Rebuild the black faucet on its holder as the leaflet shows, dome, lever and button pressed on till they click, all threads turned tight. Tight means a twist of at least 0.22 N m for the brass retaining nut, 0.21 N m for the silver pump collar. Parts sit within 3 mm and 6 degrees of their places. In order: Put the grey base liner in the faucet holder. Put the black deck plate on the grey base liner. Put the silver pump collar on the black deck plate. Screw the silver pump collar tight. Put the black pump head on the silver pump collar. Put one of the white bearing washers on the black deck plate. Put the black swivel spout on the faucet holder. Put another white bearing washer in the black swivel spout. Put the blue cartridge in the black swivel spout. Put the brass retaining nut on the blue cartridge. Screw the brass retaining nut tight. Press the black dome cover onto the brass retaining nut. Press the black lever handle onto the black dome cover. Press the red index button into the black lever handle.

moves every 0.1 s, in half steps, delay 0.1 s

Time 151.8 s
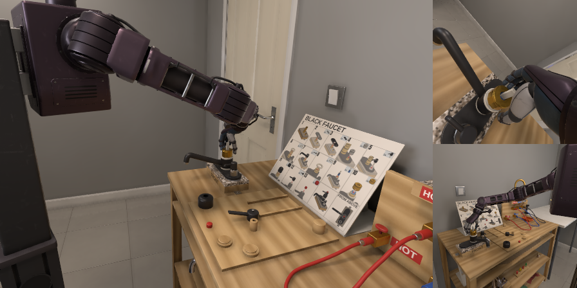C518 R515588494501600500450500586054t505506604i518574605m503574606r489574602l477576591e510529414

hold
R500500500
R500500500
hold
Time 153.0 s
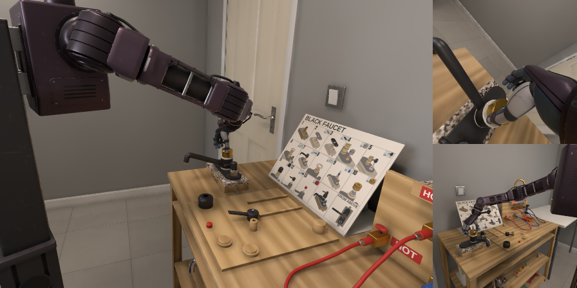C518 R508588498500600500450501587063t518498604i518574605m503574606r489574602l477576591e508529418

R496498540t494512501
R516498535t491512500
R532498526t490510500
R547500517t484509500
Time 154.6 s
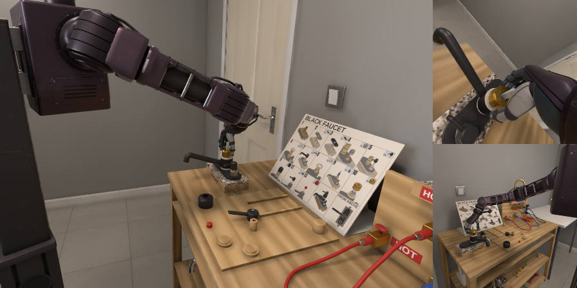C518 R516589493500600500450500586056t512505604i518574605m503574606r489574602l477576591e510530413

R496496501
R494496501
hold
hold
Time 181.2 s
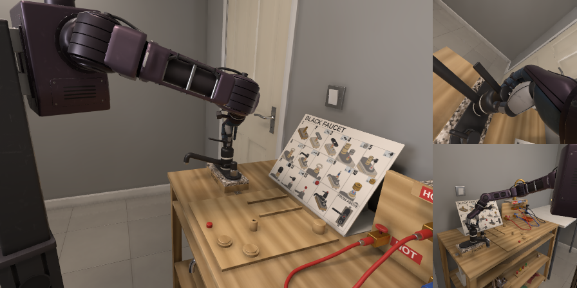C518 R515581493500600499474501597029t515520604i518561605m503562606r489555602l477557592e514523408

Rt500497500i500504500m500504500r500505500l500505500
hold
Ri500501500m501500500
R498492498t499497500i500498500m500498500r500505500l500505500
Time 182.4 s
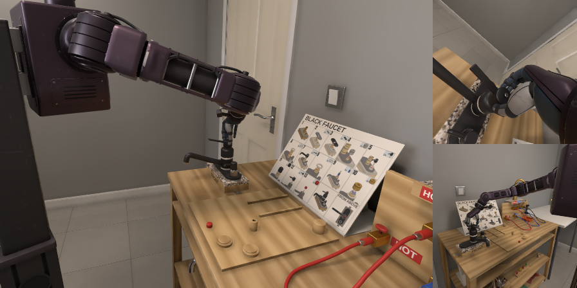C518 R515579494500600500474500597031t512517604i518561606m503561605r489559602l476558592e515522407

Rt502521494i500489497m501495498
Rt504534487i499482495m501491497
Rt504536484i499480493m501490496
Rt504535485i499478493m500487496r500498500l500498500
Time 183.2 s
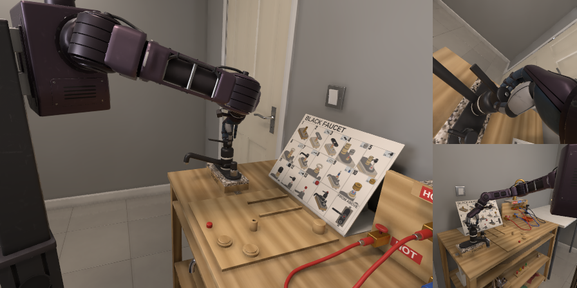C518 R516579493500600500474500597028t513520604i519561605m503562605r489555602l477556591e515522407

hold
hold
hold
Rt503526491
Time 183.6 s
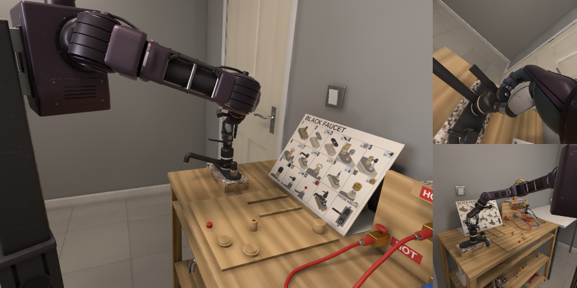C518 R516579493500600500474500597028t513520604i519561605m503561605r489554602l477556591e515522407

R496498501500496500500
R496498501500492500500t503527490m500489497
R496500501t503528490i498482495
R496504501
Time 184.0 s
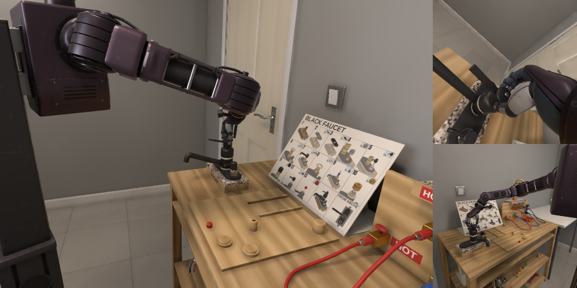C518 R516579493500600500471500596028t513520604i518561605m503561605r489554602l477556591e515523408

R496506501
R498508500t504530488i499481494
R498512500t504533486i499479494m501488496
R498514500t505535485i499478493m501487496
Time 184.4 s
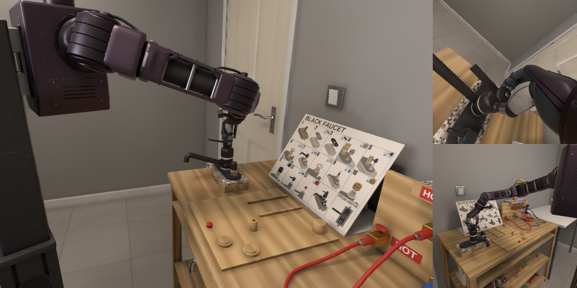C518 R515580493500600501471500596028t513520604i518561605m503561605r489554602l477556591e514523408

R498516500
R498518500
R498522500
R498524500
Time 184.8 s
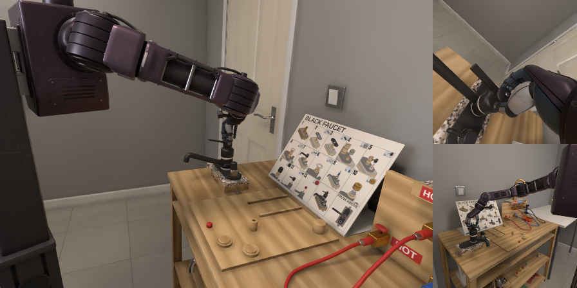C518 R515580493501600501471499596028t513520604i518561605m503561605r489554602l477556591e514523408

R498526500t504535484m501489497
R498526500
R498526500
hold
R498526500
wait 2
R498512500
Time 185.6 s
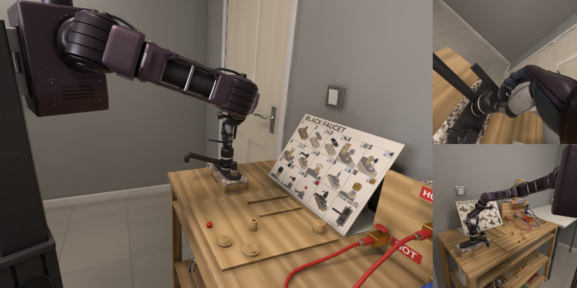C518 R515580493501600502471499596027t513520604i518561605m503561605r489554602l477556591e514524408

R498502500t503528490i499484496m501492498
R498500500t501510498i500494499m500497499
Rt500499500i500501500m500501500r500501500l500501500
Rt500497500i500503500m500503500r500504500l500504500
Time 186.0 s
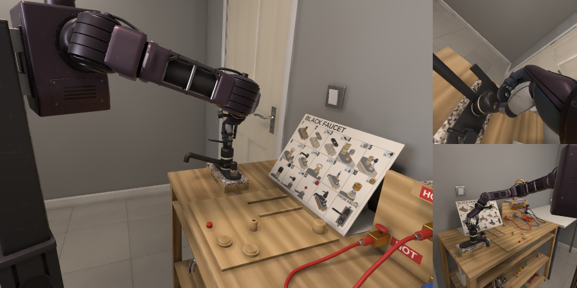C518 R515580493500600500471500596030t513519604i518562605m502562605r489555602l477556591e514523408

Rt500496500i500505500m500505500r500506500l500506500
Rt500489500i500510500m500510500r500513500l500512500
Rt500491500i500507500m501507500l500509500
Rt500494500i500502500m501502500r500508500
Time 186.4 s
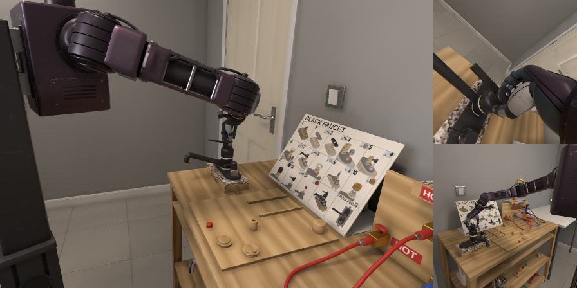C518 R516580493500600500470500596048t513509604i518571605m503571605r489567602l477568591e514523408

R496496501t500499500l500504500
R496480501
R498462498t500507500i500495500m500494500r500495500l500494500
R496450491500498500500i500495500m500495500l500494500
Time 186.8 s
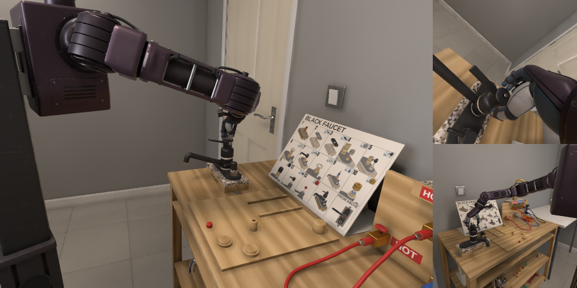C518 R515575493500600500470500596042t513512604i518567605m503567605r489566602l477567592e515522407

R493448475500496500500i500495500m500495500r500495500e517468474
R486474444500490500500t500504500i500495500m500495500r500495500l500496500
R482504414500484500500t500503500i500495500m500495500r500496500
R478528396498480500500t500503500
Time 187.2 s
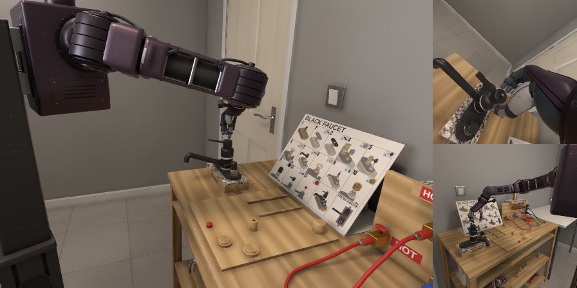C518 R513571483501600500464500593032t513517604i518561605m503561605r489561602l477562592e518518396

R478536390498478500500t500503500m500499500
R477544392498478500500t501515497i499492498m500496499
R478548396500478502500t500504499i500497499m500498499
R478550396498478502500t499499500i500501500m500499500
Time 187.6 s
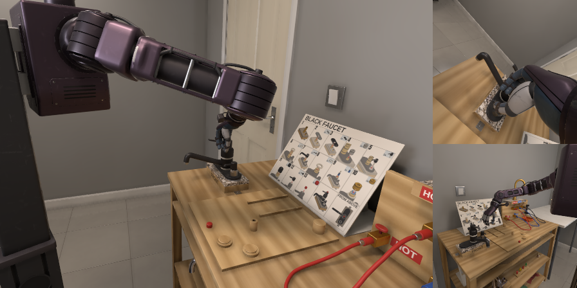C518 R509580461501600500451500587017t514526603i517555604m503557605r489560602l477561592e518521378

R478550396498478500500m500502501
R478550396498480500500e484496426
R478552396500480500500t500498501m500501500
R478550396500478500500
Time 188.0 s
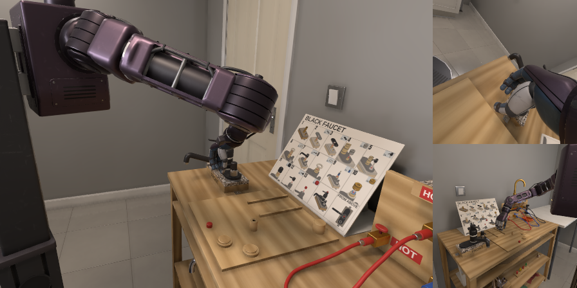C518 R505591437501600500437500578027t512520604i518559605m503559605r489560602l477561592e514521362

R480550396498478500500
R480550398498480502500
R479550404498480502500
R484548424500484500500
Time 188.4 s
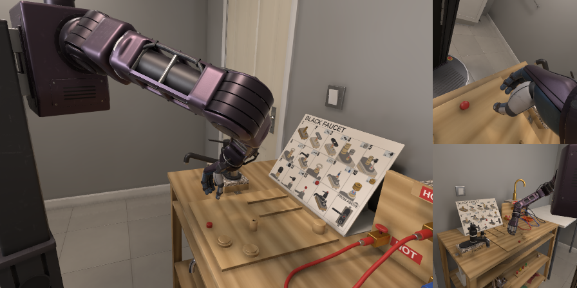C518 R501600418500600500427500569027t513519605i518559605m503559605r489560602l477561592e509520351

R488546445500488500500
R494544471
R496538489
R498524498
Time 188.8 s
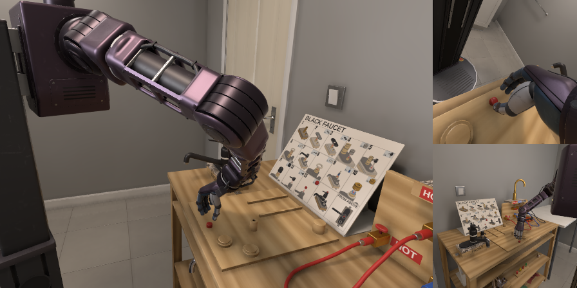C518 R499609410500600500424499565027t513519605i518559605m503559605r489560602l477561592e507523349

hold
hold
hold
R501508504498498498500
R501516504
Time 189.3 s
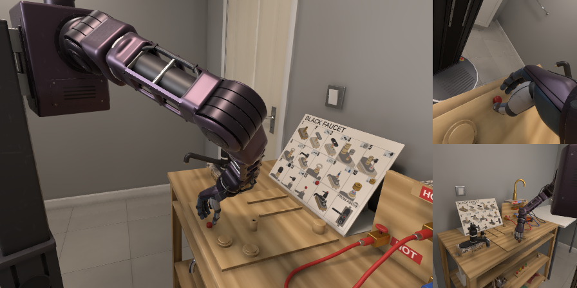C518 R499611410500600500424500565027t513519605i518559605m503559605r489560602l477561592e507524350

R501520504
R498520502
R498514502
hold
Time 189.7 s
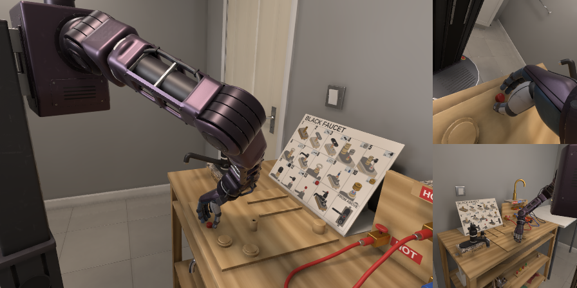C518 R500615411500600499423501564027t513519605i518559605m503559605r489560602l477561592e507527352

hold
Rt500506500i500496500m500495500r500494500l500495500
hold
Rt500506500i500496500r500494500l500495500
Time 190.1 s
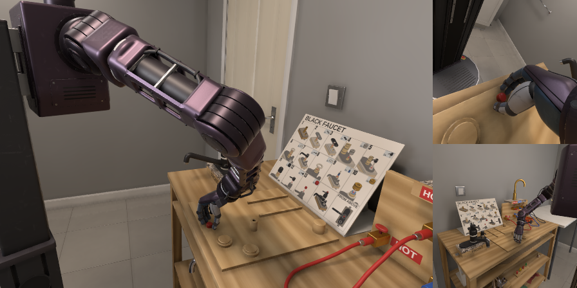C518 R500615411500600499423501564020t513523605i518557605m503556605r489556603l477558592e507527352

Rt500505500i500495500m500495500r500494500l500495500
Rt500505500m500495500r500494500l500495500
Rt500505500i500495500m500495500r500494500l500495500
Rt500500499i500495500m500500499l500495500
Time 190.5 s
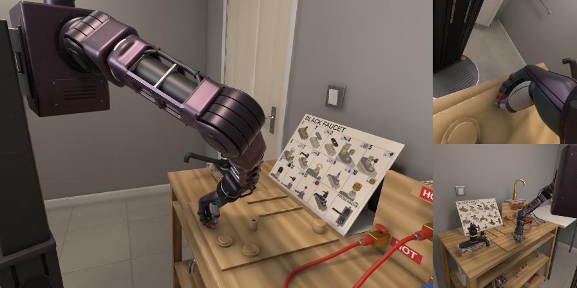C518 R500615411500600499423501564012t513527605i518552605m503552606r489549603l477552592e507527352

Rt500500499i500495500m500501499
Rt500507498i500498499m500498499r500498500l500496500
Rt501515496i500497498m500495499
hold
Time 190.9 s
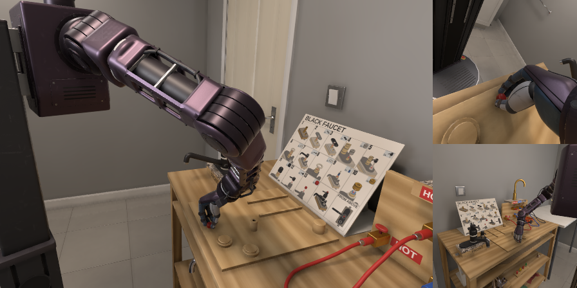C518 R500615411500600499423501564010t513529604i518551605m503552605r489546603l477547592e507527352

Ri499495498
Rt501512496i499493498m501494498
hold
hold
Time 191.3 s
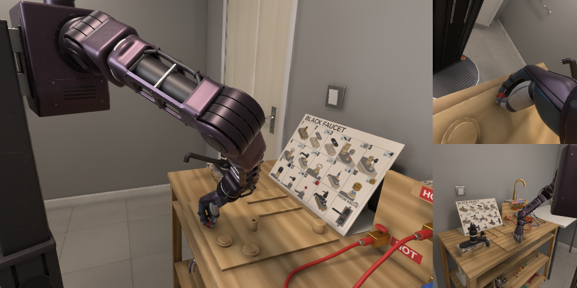C518 R500615411500600499423501564009t513530604i518551605m503552606r489546603l477547592e507527352

hold
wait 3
R500484502
R501466504
R501448516e509468494
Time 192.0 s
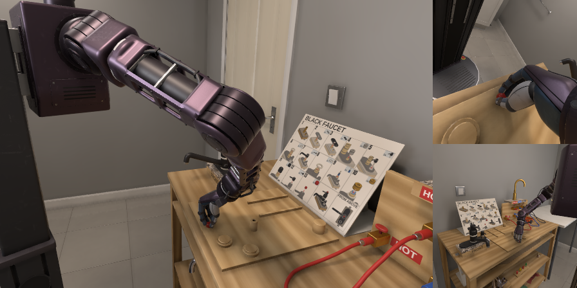C518 R500613411500600499423501564009t513530604i518551605m504552606r489546603l477547592e507525351

R503440532
R509442561
R513448587
R516450601m500493497
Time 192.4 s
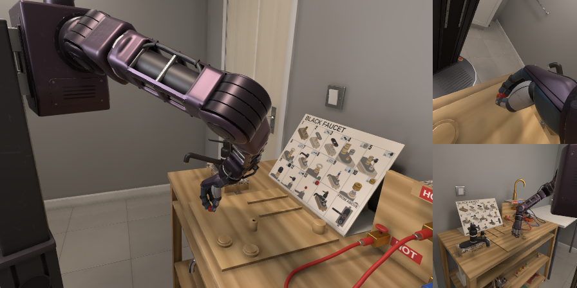C518 R502602420500600499423501564009t513530604i518551605m504552606r489546603l477547592e511522355

R516450603
R516450601
R516448601502500498500
R516448603
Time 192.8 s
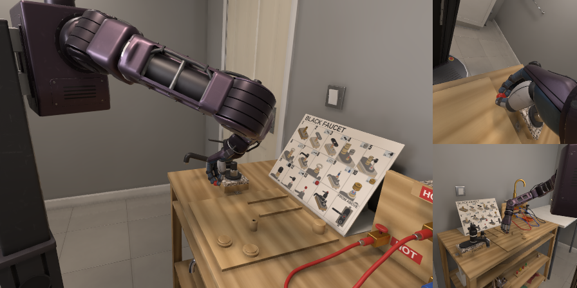C518 R506590443501600499423501564009t513530604i518551605m503552605r489546603l477547592e515523370

R516450603e517492586
R516450603e513486589
R516450601
R516448601t500513496m501492497
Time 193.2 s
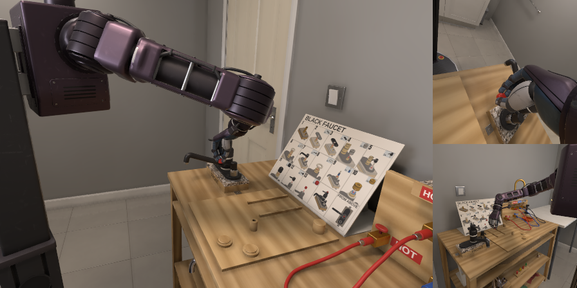C518 R509581462501600499423501564009t513530604i518551605m503552605r489546603l477547592e518521389

R515448599t500515495i500492497m501492496
R515450599t500517494i500491497
R512452596
R511468579i499492497m500492496
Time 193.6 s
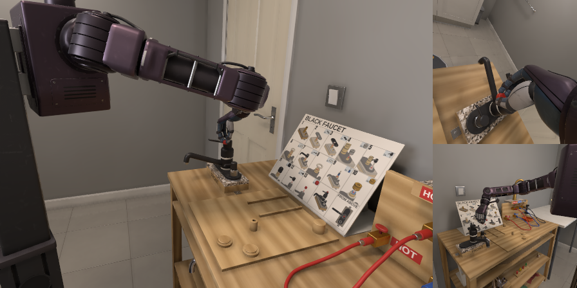C518 R513571482500600499423501564008t513530605i518550605m504552605r489546603l477547592e516518409

R507488562m500491496
R503510534
R501522514
R498520502t501514495i499493498m501492497
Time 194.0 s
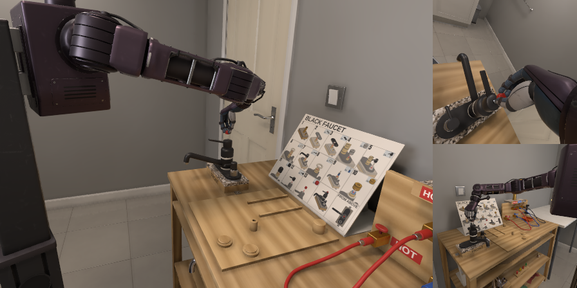C518 R515570493501600499423501564008t513530605i518550605m503552605r489546603l477547592e512518420

Rt500511496i499495498m501493497
hold
hold
hold
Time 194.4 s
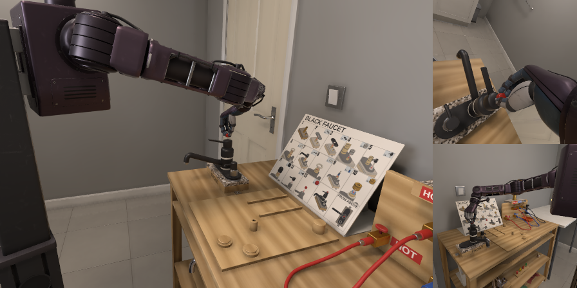C518 R515572493501600500423501564009t513529605i517550605m504552605r489546603l477547592e511519420

hold
R496498499
hold
hold
hold
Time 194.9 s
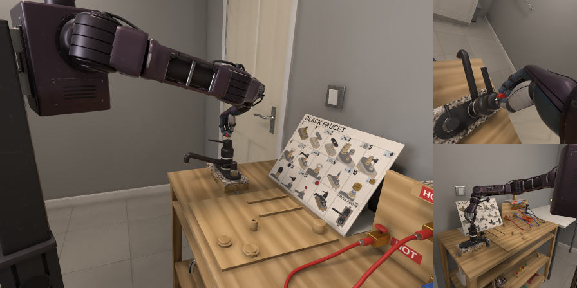C518 R515571493501600500423501564009t513529605i517550605m504552605r489546603l477547592e511519420

R498498500
R500498498502500500500
R502500498
R500506498
R498508500
R496510501
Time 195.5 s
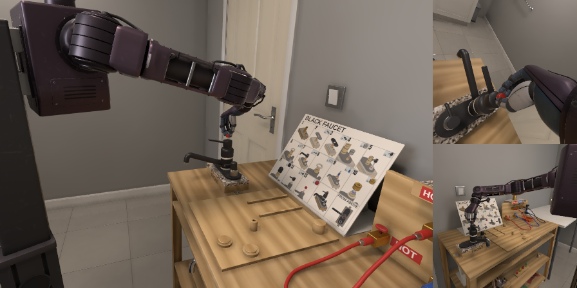C518 R516572493501600501423500564009t513529605i517550605m504552605r489546603l477547592e511519419

R496510501
R498510500
R498510500
R498510500
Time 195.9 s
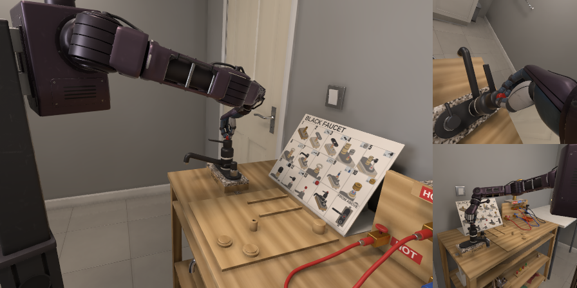C518 R516574493501600501423500564009t513529604i517551605m504552605r489546603l477547592e511520420

R498512500t500512496m500492496
R498514500t500514495i500493498
R498516500t501516495
R498500502t501517494i500492498m501492497
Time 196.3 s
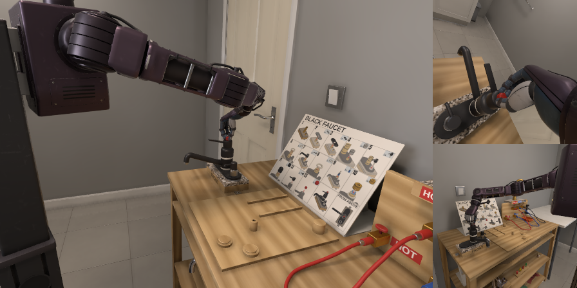C518 R515575493501600501423500564009t513529604i518550605m503551604r489546603l477547592e510521420

Ri499493498
hold
R498502500
hold
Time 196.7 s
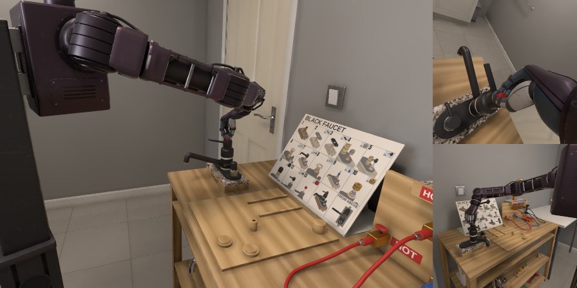C518 R516575493501600501423500564009t513529604i518550605m504551605r489546603l477547592e511521420

hold
R498500500
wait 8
Rt500508498i500496499m500495498
Rt500499500i500499500m500499500
Rt500498500i500502500m500502500r500502500l500502500
R498500500t500496500i500504500m500504500r500505500l500505500
Rt500491500i500509500m500509500r500512500l500510500
Ri500509500m500510500r500510500
